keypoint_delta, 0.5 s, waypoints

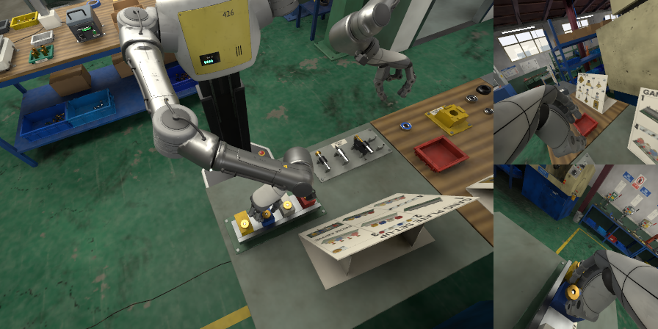R 1 769 302, 1 100 -1, -91 0 -40, 33, tips 15 26 134, 26 75 135, 7 75 135, -11 43 71. L 391 521 563, 25 93 -28, -97 24 -7, 33, tips 15 -26 134, 26 -75 135, 7 -75 135, -11 -43 71. Base. Camera 880, -7 84 54, 100 9 0

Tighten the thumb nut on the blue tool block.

R500499499455500529545499475t500500500m500499500r500501500 L500500500495501500504499501t500500500i500500500r500500500
